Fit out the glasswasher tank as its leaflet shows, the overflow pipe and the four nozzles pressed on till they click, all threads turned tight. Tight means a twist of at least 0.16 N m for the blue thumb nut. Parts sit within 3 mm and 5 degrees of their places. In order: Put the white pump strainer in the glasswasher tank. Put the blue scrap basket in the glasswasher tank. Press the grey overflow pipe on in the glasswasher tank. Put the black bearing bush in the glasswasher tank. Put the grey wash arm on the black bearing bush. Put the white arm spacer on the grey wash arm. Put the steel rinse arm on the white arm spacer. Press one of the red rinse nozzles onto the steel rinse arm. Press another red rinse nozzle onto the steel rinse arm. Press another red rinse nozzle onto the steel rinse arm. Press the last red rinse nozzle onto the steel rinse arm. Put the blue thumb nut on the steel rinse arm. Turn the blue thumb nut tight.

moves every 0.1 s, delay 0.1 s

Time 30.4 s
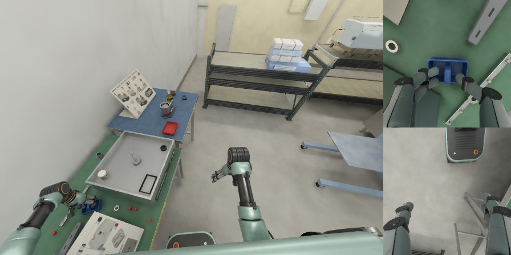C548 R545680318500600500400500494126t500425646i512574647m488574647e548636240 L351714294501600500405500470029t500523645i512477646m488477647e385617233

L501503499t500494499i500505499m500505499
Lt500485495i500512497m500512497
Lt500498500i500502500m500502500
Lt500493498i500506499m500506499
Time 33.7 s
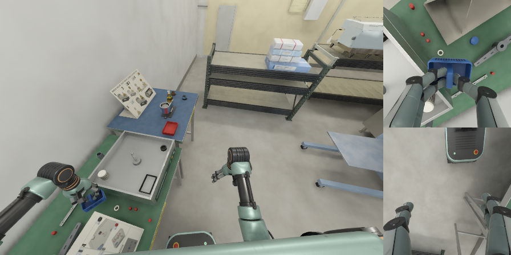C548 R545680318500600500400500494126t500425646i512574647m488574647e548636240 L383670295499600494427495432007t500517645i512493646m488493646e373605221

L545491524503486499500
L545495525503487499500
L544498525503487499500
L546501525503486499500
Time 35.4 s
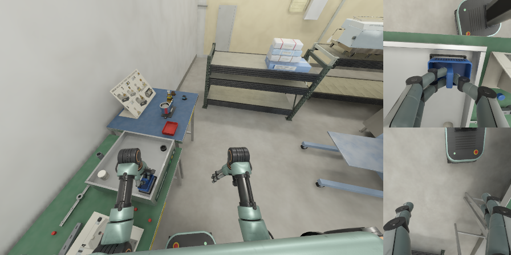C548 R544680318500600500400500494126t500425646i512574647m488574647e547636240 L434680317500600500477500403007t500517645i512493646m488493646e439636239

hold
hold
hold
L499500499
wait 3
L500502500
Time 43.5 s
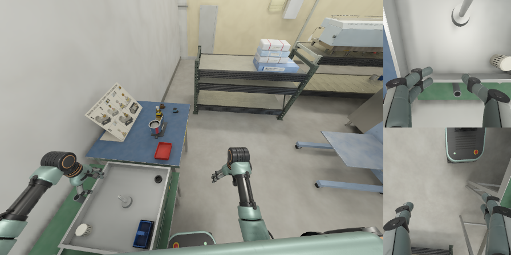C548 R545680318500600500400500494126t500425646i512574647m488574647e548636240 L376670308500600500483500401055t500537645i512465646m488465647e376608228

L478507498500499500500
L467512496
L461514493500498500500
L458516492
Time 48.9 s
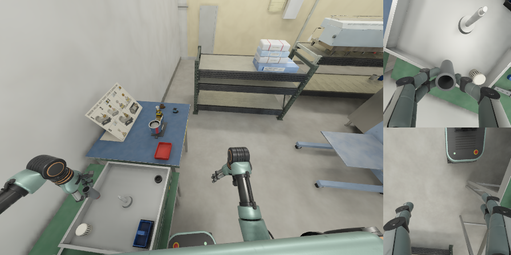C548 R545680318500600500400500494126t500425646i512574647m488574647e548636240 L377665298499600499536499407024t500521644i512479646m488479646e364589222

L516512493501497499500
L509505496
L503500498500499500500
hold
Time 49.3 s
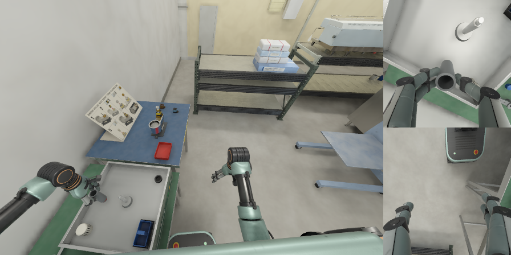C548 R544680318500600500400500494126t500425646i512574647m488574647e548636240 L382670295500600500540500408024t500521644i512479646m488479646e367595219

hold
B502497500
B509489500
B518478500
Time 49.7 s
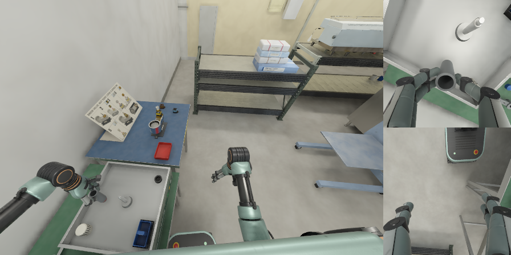C548 R545679319501600500400501494126t500425646i512574647m488574647e549636241 L383670296500600500540500408024t500521644i512479646m488479646e369595220

B526467501
B532459501
B536454500
B536454500
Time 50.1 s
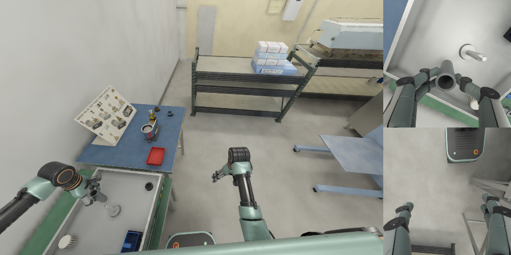C548 R545680318500600500400500494126t500425646i512574647m488574647e549636240 L383670296500600500540500408024t500521644i512479646m488479646e368596219

B534457501
B530462501
B524470500
B516480500
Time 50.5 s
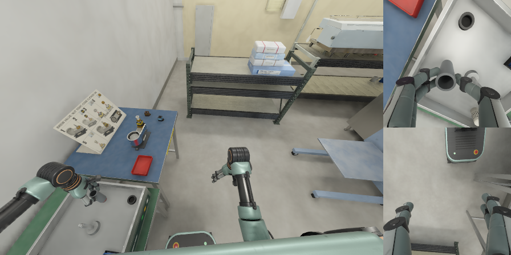C548 R544680317500600500400500494126t500425646i512574647m488574647e547636239 L382670295500600500540500408024t500521644i512479646m488479646e366595218

B507491500
hold
hold
hold
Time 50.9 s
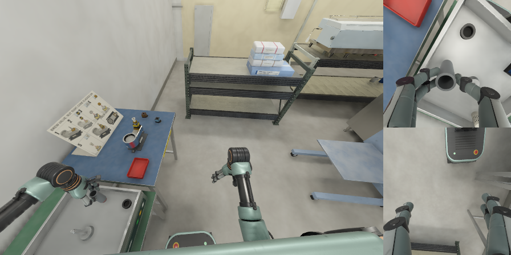C548 R544680318500600500400500494126t500425646i512574647m488574647e548636240 L382670295500600500540500408024t500521644i512479646m488479646e367594219

hold
hold
hold
hold
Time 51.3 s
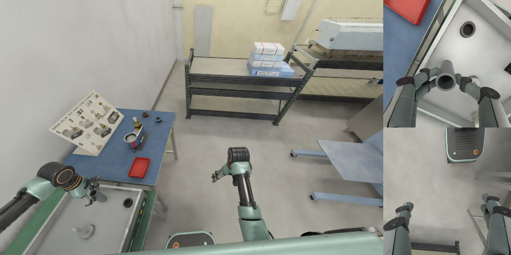C548 R545680318500600500400500494126t500425646i512574647m488574647e548636240 L382670296500600500540500408024t500521644i512479646m488479646e368595219

hold
hold
L513497498500498500500
L528495498500496500500
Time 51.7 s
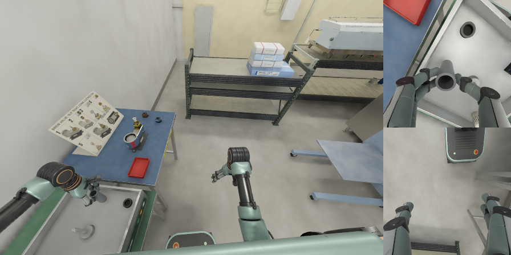C548 R545680318500600500400500494126t500425646i512574647m488574647e548636240 L385670295500600500541500409024t500521644i512479646m488479646e369597219

L541495497500494501500
L549496495500493501500
L547499494500493500500
R501499499 L539501494500493500500
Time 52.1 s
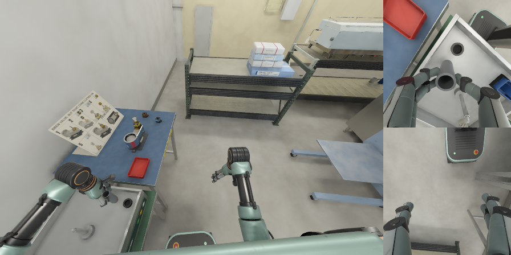C548 R544680318500600500400500494126t500425646i512574647m488574647e547636240 L403669294500600500550500413024t500521644i512479646m488479646e383615217

L530503495500495500500
L520503496500496500500
L510502498
hold
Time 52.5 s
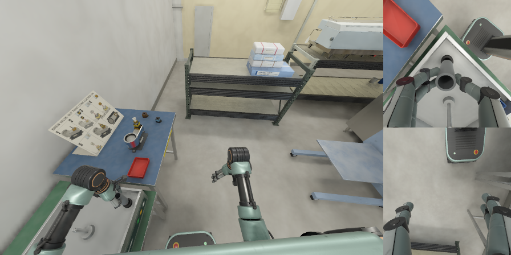C548 R544680318500600500400500494126t500425646i512574647m488574647e547636240 L412670292500600500555500417024t500521644i512479646m488479646e396624216

L500499499
hold
hold
L501499499
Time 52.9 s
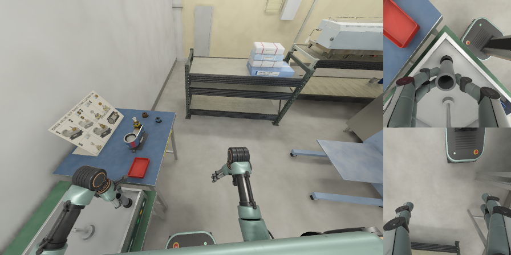C548 R544680318500600500400500494126t500425646i512574647m488574647e548636240 L412670292500600500555500417024t500521644i512479646m488479646e397625215

hold
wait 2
L501502499501500500500
L501506499502500501500
L501507499
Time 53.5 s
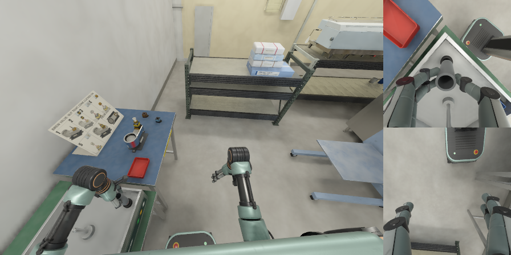C548 R544680318500600500400500494126t500425646i512574647m488574647e548636240 L412670292500600500555500417024t500521644i512479646m488479646e398625215

L501506499
L501506499
L500507499
L500508499
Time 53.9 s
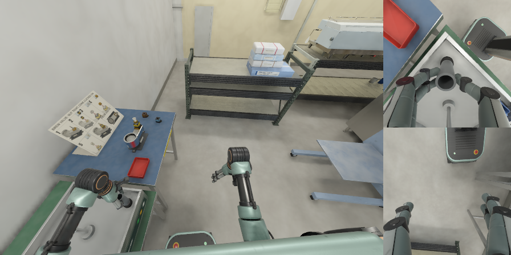C548 R544680318500600500400500494126t500425646i512574647m488574647e547636240 L412674292499600501555502417024t500521644i512479646m488479646e400626214

L501509499
hold
L501501498
Lt500476489
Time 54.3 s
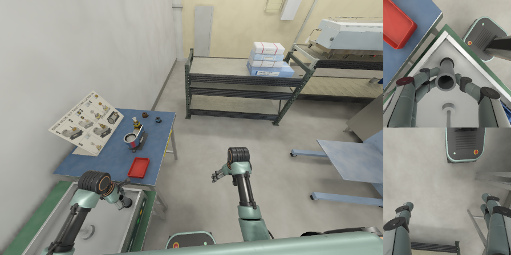C548 R544680318500600500400500494126t500425646i512574647m488574647e547636240 L412677292499600502555502417024t500521644i512479646m488479646e402627213

hold
L500501499
L500503499
L501506499
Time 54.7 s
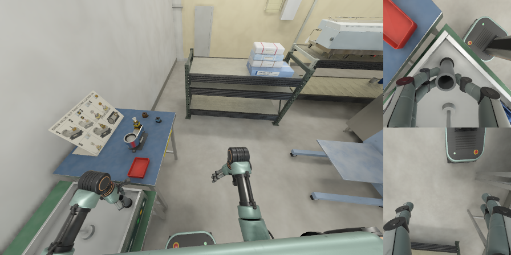C548 R544680318500600500400500494126t500425646i512574647m488574647e547636240 L412677293499600502555502417024t500521644i512479646m488479646e402627213

L501508499
L500509499
L500510499t500475489i500520493
L500512499
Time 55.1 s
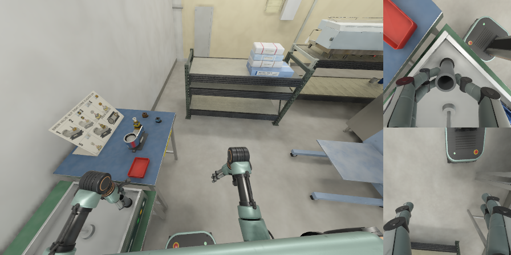C548 R544680319500600500400500494126t500425646i512574647m488574647e547636241 L412678293498600502555503416024t500521644i512480646m488479646e403627214

hold
hold
L500507499
L500502499
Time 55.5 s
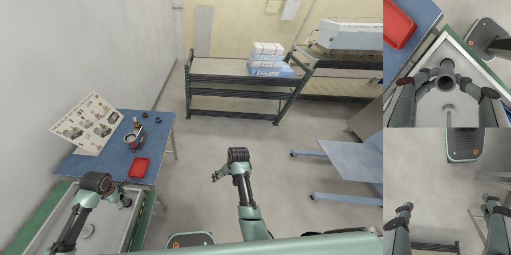C548 R544680319500600500400500494126t500425646i512574647m488574647e547636241 L412678294498600503555503417024t500521644i512480646m488479645e403627214

L500499499
L500496499
L501496499
L501496499
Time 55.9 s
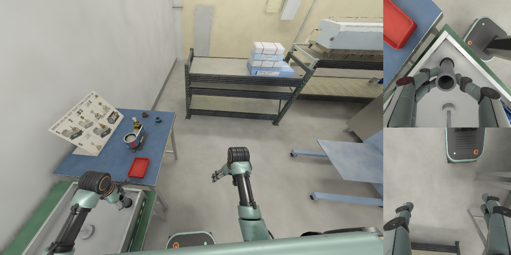C548 R545680318500600500400500494126t500425646i512574647m488574647e548636240 L412677292499600501555502417024t500521644i512480646m488480646e403627213

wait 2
Lt500480492i500515495m500515495
Lt500493498i500505499m500505499
Lt500501500i500499500m500499500
Lt500502500i500498500m500498500
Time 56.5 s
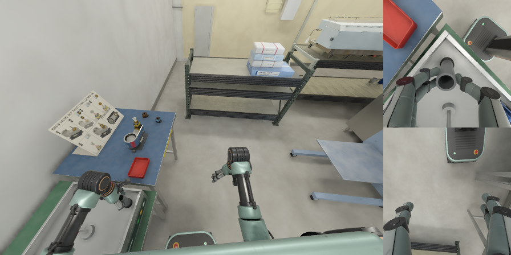C548 R545680318500600500400500494126t500425646i512574647m488574647e548636240 L412677292499600502555502417026t500522645i512479646m488479646e402627213

Lt500503500i500497500m500497500
Lt500503500i500496500m500496500
Lt500508500i500492500m500492500
Lt500507500
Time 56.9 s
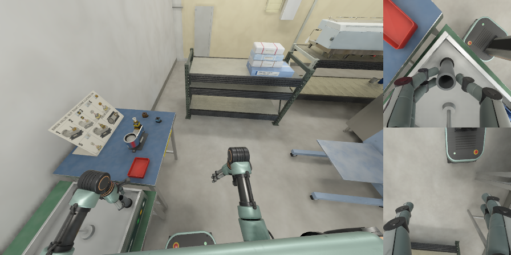C548 R544680318500600500400500494126t500425646i512574647m488574647e547636240 L412676293499600502555502417033t500526645i512475647m488475647e402627213

Lm500495500
hold
hold
hold
L501487499t500503500i500497500m500498500
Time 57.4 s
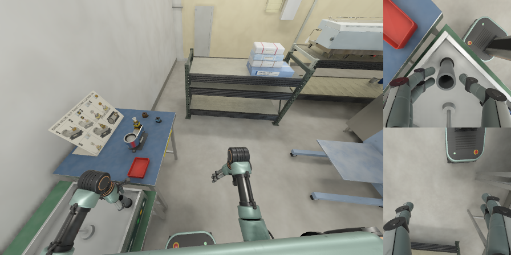C548 R544680318500600500400500494126t500425646i512574647m488574647e548636240 L412676292499600501555502417046t500532645i512469646m488469647e402627213

L498475499
L485473500500500499500m500498500
L471476501
L464479502499500499500
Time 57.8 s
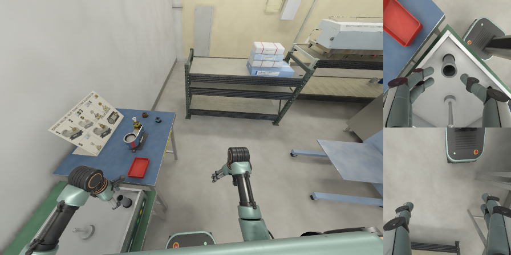C548 R544680318500600500400500494126t500425646i512574647m488574647e547636240 L405666293499600502555502416050t500535645i512467646m488467647e384616216

L466484503
L472487503
L480490502
L491494501500500500500
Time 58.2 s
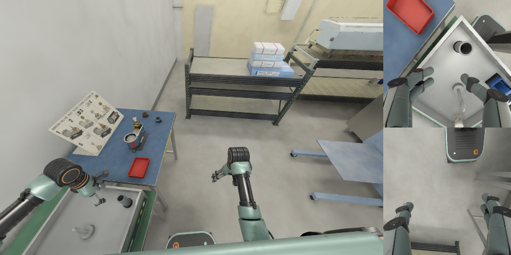C548 R545680318500600500400500494126t500425646i512574647m488574647e548636240 L394661294500600501555500417051t500535645i512467646m488467647e369598219

L498497500
hold
hold
hold
B502505500
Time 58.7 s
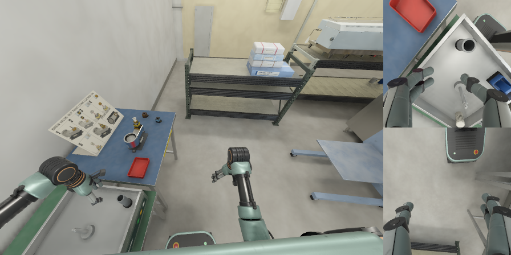C548 R545680318500600500400500494126t500425646i512574647m488574647e548636240 L392660295500600500555500416051t500535645i512467646m488467647e366592220

B506518500
B512533499
B516545499
B517548499
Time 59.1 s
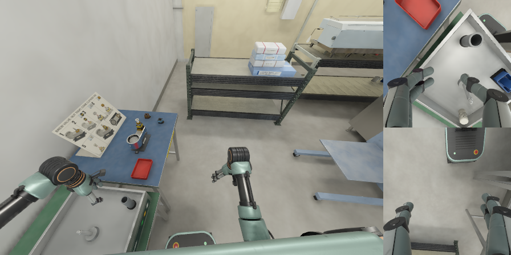C548 R543680319499600500400499494126t500425646i512574647m488574647e544636241 L391660295499600501555501416051t500535645i512467646m488467647e363592221

B516546499
B514539499
B509524500
L508495497500500501500
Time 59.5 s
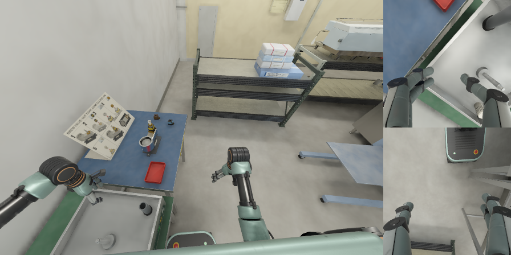C548 R546679318501600500400501494126t500425646i512574647m488574647e553636239 L394661294501600500555500416051t500535645i512467646m488467647e370592219

hold
hold
hold
hold
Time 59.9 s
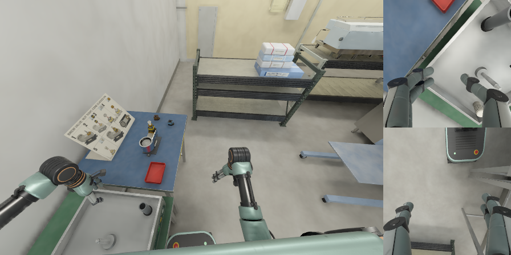C548 R544680318500600500400500494126t500425646i512574647m488574647e547636240 L392660295500600500555500416051t500535645i512467646m488467647e364593221

L495502500
hold
hold
hold
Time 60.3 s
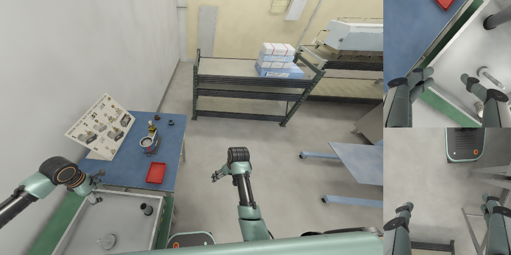C548 R545680318500600500400500494126t500425646i512574647m488574647e549636240 L393661295500600500555500417051t500535645i512467646m488467647e367592220

hold
R501500499 L501500499
R499506500e499506501 L499506499e500507500
R499514500e499515501 L499514499e500514500
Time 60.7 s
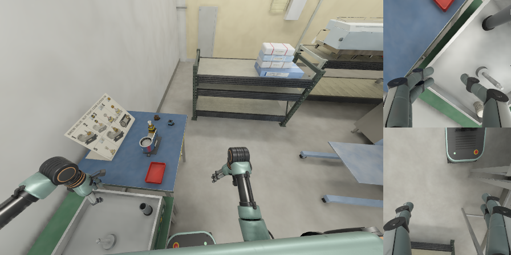C548 R544680318500600500400500494126t500425646i512574647m488574647e547636240 L392661295500600500555500416051t500535645i512467646m488467647e366593220

R500521499e500520500 L501521499e502523500
R501524499e501521499 L502524500e505530499
R502523499e501521500 L502522500e503527499
R502521499e500521500 L501520499e501522500
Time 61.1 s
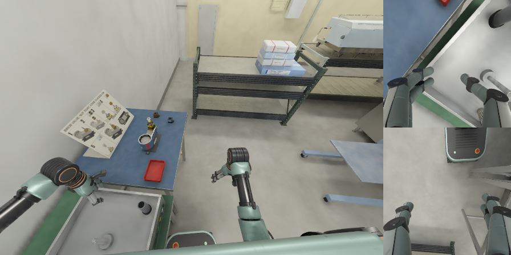C548 R544681318500600500400500494126t500425646i512574647m488574647e548635240 L392662295500600500555500417051t500535645i512467646m488467647e367593220

R501517499e500521501 L501516498e497516501
R500509499e499516501 L501509499e495507502
hold
hold
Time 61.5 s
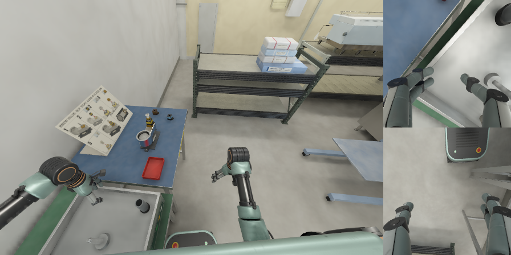C548 R544679318500600500400500494126t500425646i512574647m488574647e548636240 L392660295500600500555500417051t500535645i512467646m488467647e366592220

hold
hold
L499499499
R501500499 L488499503499499500500
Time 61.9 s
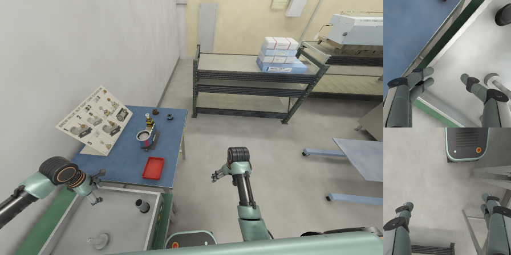C548 R544680318500600500400500494126t500425646i512574647m488574647e547636240 L392660295500600500555500417051t500535645i512467646m488467647e366592220

L475500508
L462500512499498501500
L453499513498498501500
L449499512498498501500
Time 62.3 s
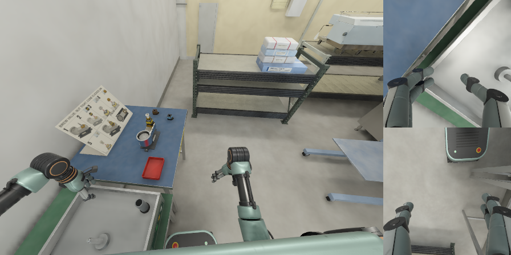C548 R544680318500600500400500494126t500425646i512574647m488574647e547636240 L379661299500600498557499418051t500535645i512467646m488467647e364589223

L450500510499497501500
L450503509500497501500
L450507508501497500500
L455517506502497500500
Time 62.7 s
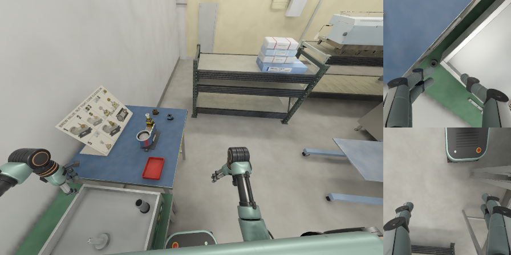C548 R544680318500600500400500494126t500425646i512574647m488574647e548636240 L357662304500600496560497420051t500535645i512467646m488467647e364589227

L461527504502496501500
L473534503501496501500
L486536502501497501500
L495529502501498501500
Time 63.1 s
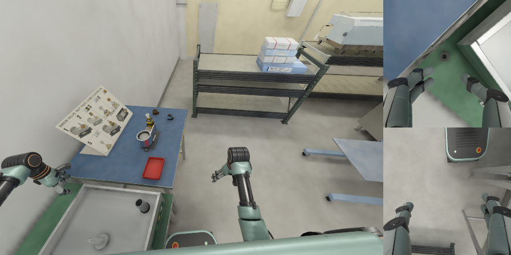C548 R545680318500600500400500494126t500425646i512574647m488574647e548636240 L342674306501600498564498424051t500535645i512467646m488467647e370599234

L500521501
L501509500
hold
L501499499
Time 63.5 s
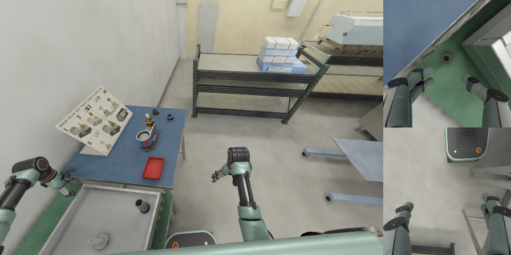C548 R545680318500600500400500494126t500425646i512574647m488574647e548636240 L341682307501600499565498424051t500535645i512467646m488467647e374605237

hold
hold
hold
L500509500501498500500
L500521500
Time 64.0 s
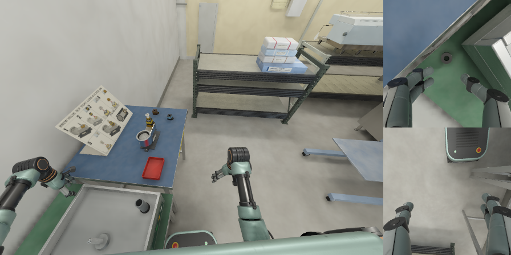C548 R544680318500600500400500494126t500425646i512574647m488574647e548636240 L341684307501600499566499425051t500535645i512467646m488467647e375606238

L504527502500498500500
L508528505500498501500
L509522505501498501500
L508515503501498501500
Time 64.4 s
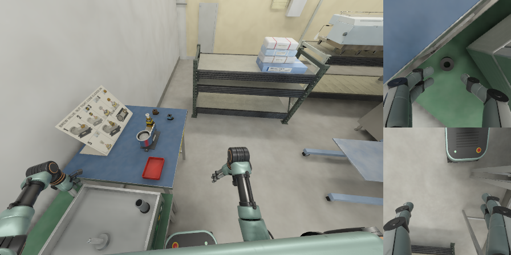C548 R544680318500600500400500494126t500425646i512574647m488574647e548636240 L343696308501600500569499427051t500535645i512467646m488467647e381612243

L504506501
hold
hold
hold
hold
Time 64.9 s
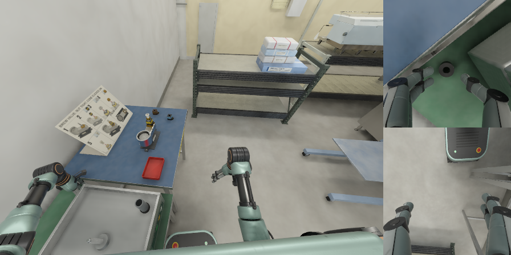C548 R544680318500600500400500494126t500425646i512574647m488574647e548636240 L344698309500600500569500428051t500535645i512467646m488467647e382613244

hold
L501505499m500501500
L501513499t500496500i500503500m500503500
L501517500t500500501i500500501m500501500
L501517500t500499500i500501500
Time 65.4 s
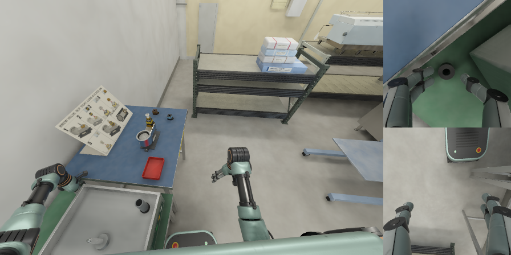C548 R544680318500600500400500494126t500425646i512574647m488574647e548636240 L344703309500600500569500428047t500533645i512468647m488469647e384614248

L501513500t500501500m500499500
L501508499
hold
hold
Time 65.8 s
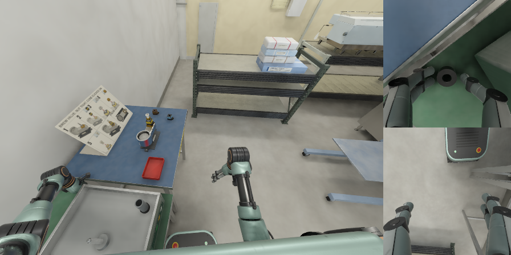C548 R544680318500600500400500494126t500425646i512574647m488574647e548636240 L344707309500600500569500428049t500534645i512468647m488468647e386615251

Li500499500
L501499499
Lt500496500i500504500m500504500
Lt500488500i500512500m500512500
Lt500488500m500512500
